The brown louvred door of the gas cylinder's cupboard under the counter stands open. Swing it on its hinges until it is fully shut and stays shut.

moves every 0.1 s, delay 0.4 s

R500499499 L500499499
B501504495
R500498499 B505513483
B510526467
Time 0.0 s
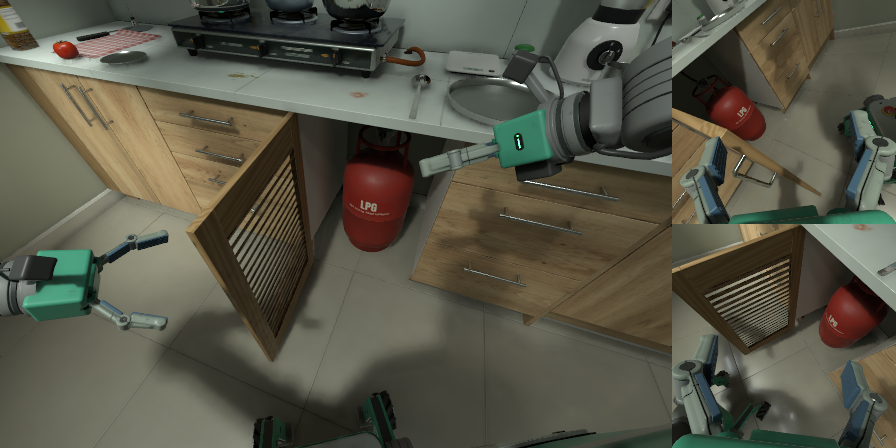C547 R544558338449566555582518555116e652523281 L438585305584542535529519406116e352500245

B514538453
B518547441
B520551434
B521552431
B521550433
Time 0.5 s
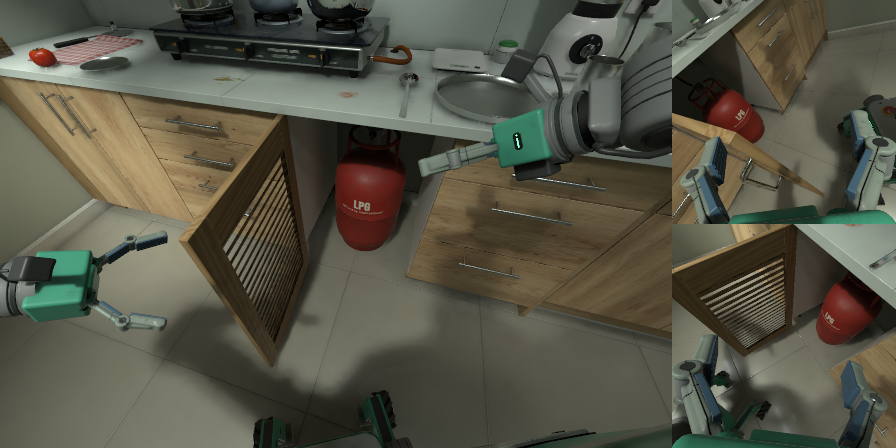C547 R543558337448566554581519555116e650523283 L437585305584542535529520406116e351500241

B519545439
B515536451
B510525465
B505514481
hold
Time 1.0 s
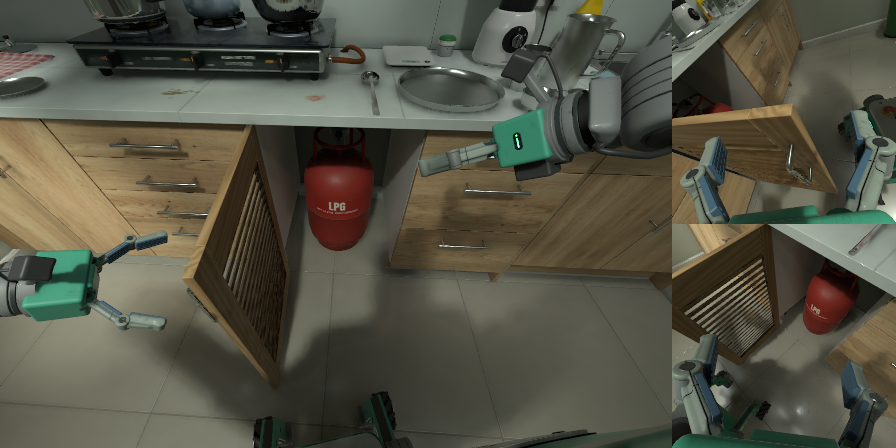C547 R544557338449566555582518555116e653523281 L438585305584542535529519406116e353500245

hold
hold
hold
hold
hold
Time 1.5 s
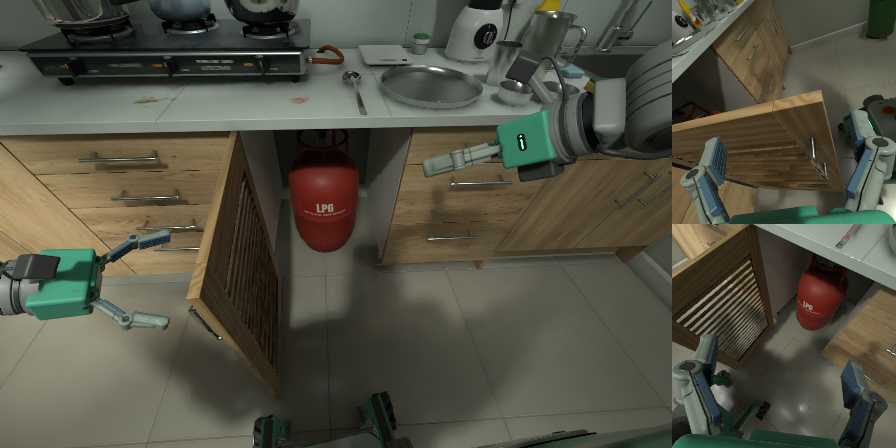C547 R546558338449566555582518555116e654524280 L439585305584542535529519406116e353500246

hold
hold
hold
L492504508498496500460
L483509519496492501460
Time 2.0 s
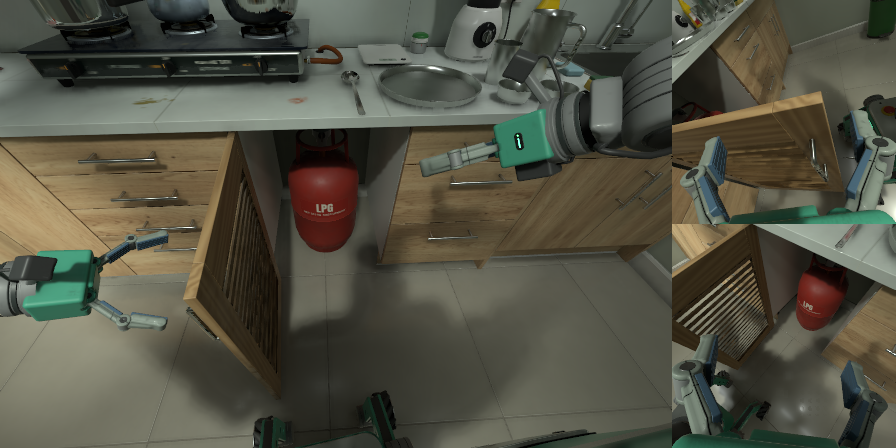C547 R544558338449566555582518555116e652523281 L438585305584542535529519406116e352500245

L476511531494488501460
L474511540493485501500
L477510546492484502460
L482509549492485502460
L491508551493485501460
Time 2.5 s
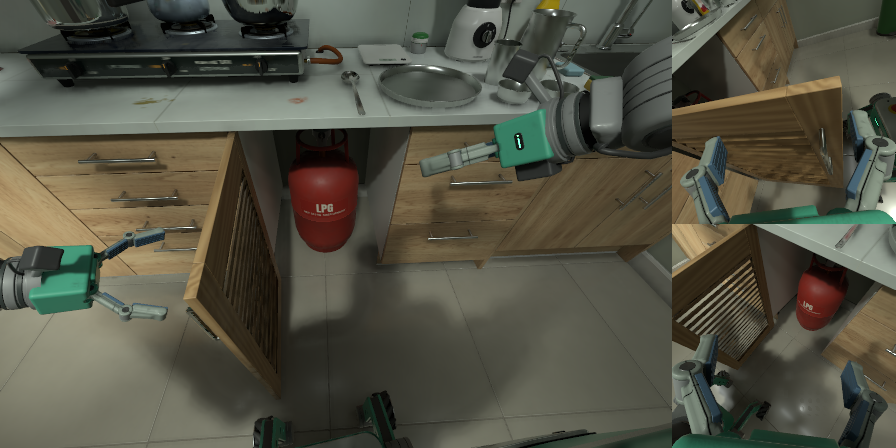C547 R544558338449566555582518555116e652523281 L433588311581544540537516408111e352501246

L499508550494486501460
L508506545495487502476
L515503539496489502500e505522522
L518502526496492501500e497532513
L518500515498496500500e485547500
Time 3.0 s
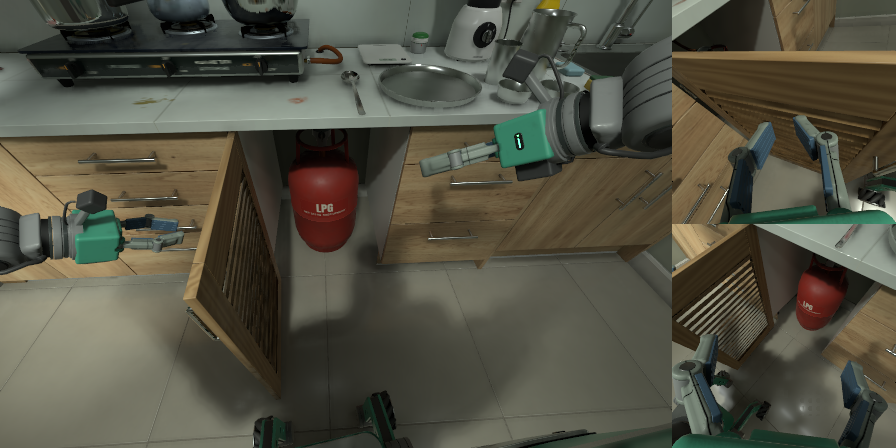C547 R544558337449566555582518555116e652523281 L425595339566553554562503421007e358505260

L513499508499497500500e483549494
L512498505e491537498
L517498504501498500500
L521498505501498500500
L527498507501496500500
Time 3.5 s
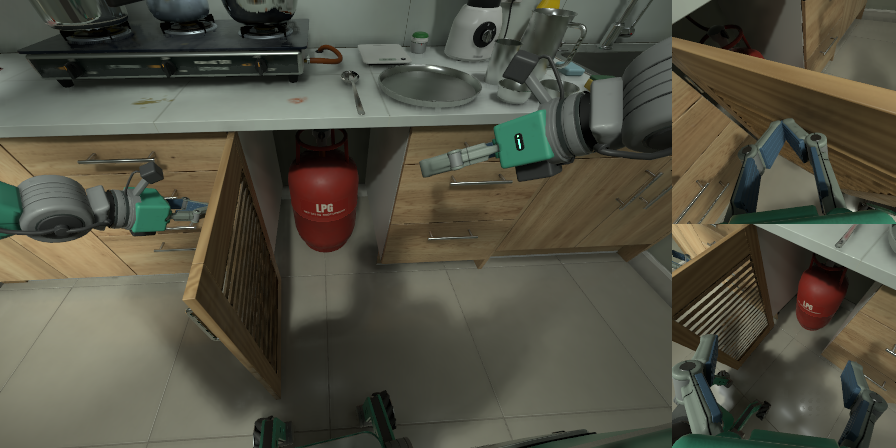C547 R544558337449566555582518555116e652523280 L433597352558558557570500429000e356518266

L530498510501495499500
L532498513501494499500
L532498516501494499500
L532498517501494499500
L531499519501494500500
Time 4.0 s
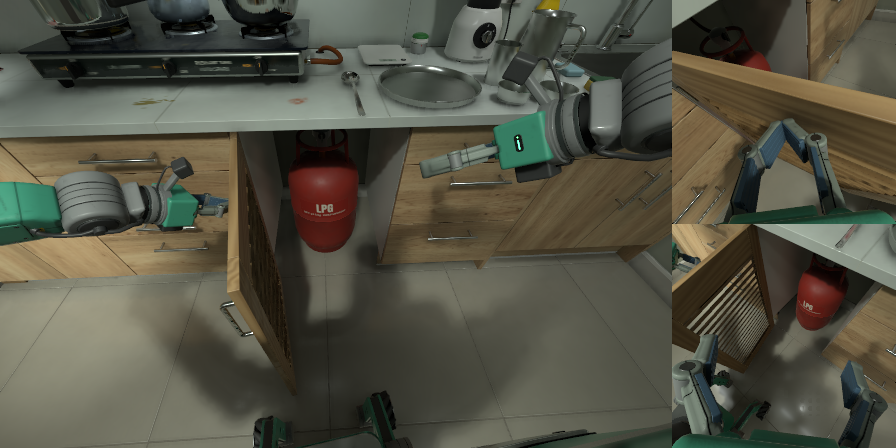C547 R544558337449566555582518555116e652523280 L444597356554558561574500433000e355536268

L529498522501494500500
L527498523501494500500
L524498524501493499500
L522499526501493499500
L519498528501494500500
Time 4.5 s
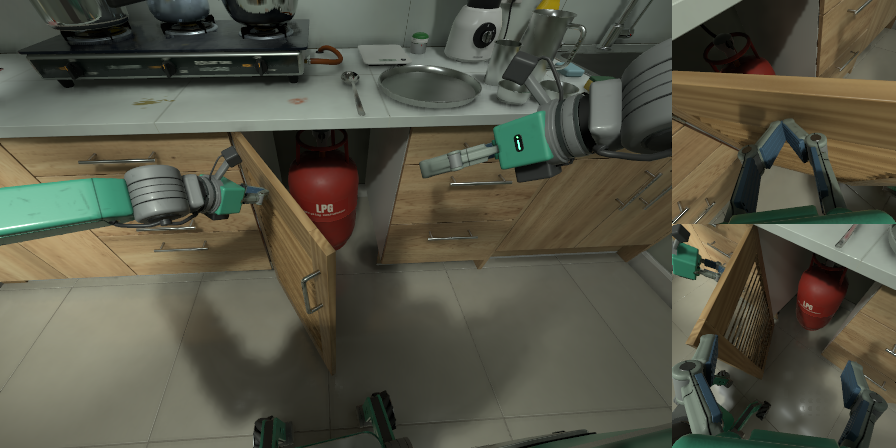C547 R544558337449566555582518555116e652523280 L461597366548557567581500442000e366547280

L518498528501494500500
L515498529502493499500e531510516
L513499529502493499500e530508514
L510499530501494500500e531506513
L508496530501494500500e531503512
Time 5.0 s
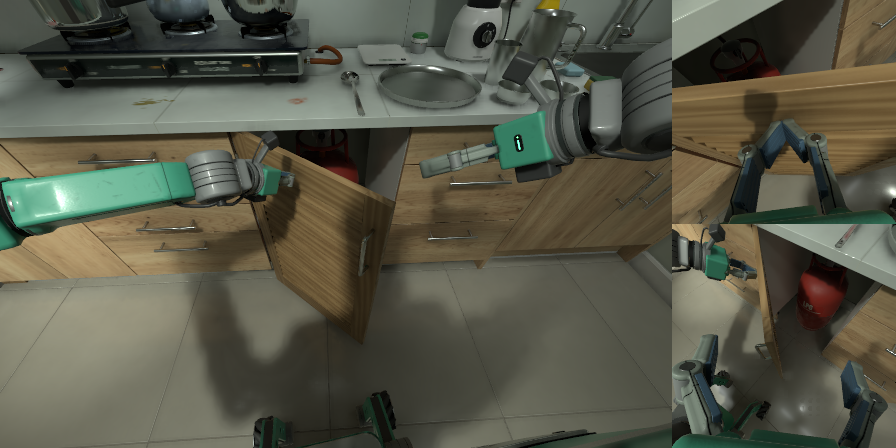C547 R544558337449566555582518555116e652523280 L475597382539556573588500453000e385552294

L505497530502494500500
L503498529502494500500
L501498526501494500500
L500498522501495500500
L498498518502496500500
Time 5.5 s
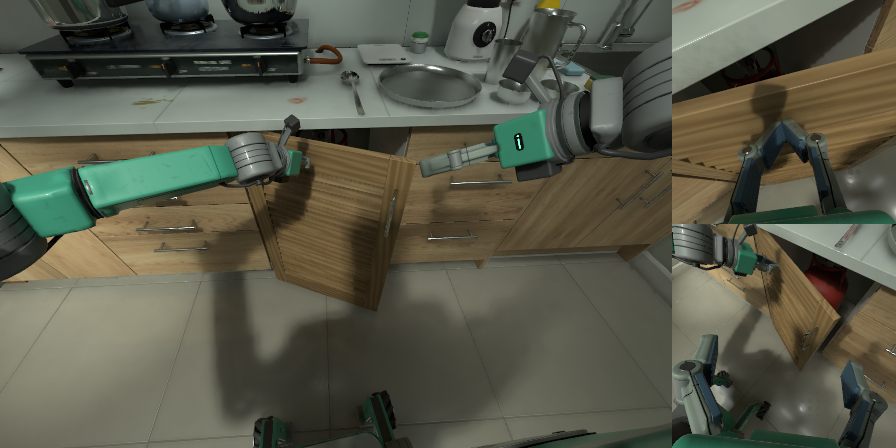C547 R544558337449566555582518555116e652523280 L481596397532554578593500463000e398554299

L497498514501497499500
L497498510501498499500
L498497508501498500500
L498498506
L499498505501499500500
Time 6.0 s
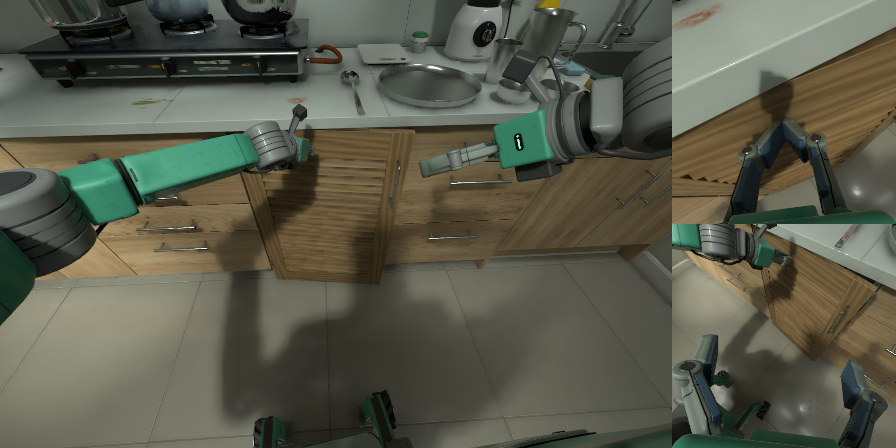C547 R544558337449566555582518555116e651523280 L481597410524553582596500471000e411554303

L499498503501499500500
L499498501500499500500
hold
hold
hold
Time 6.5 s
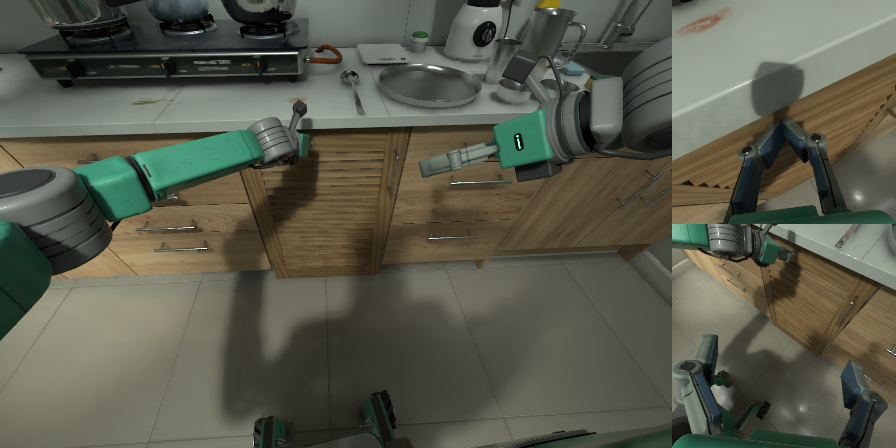C547 R544558337449566555582518555116e651523280 L481596414522552583597500474000e416554303

hold
hold
L498497497
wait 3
L498498486
L497497473500500500540
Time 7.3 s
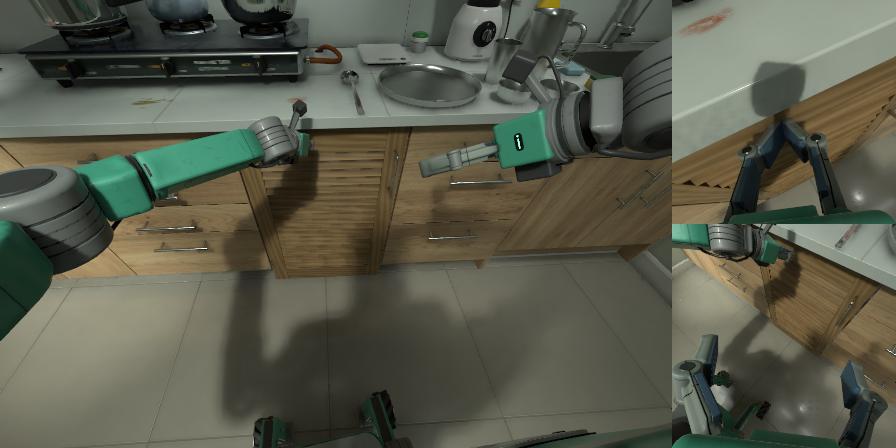C547 R544558337449566555582518555116e651523280 L480596414522552583597500475000e417554304

L495495460499500500540
L495493451498500500540
L494490447497500501540
L495487448496500501540e471496490
L496486457496500501540
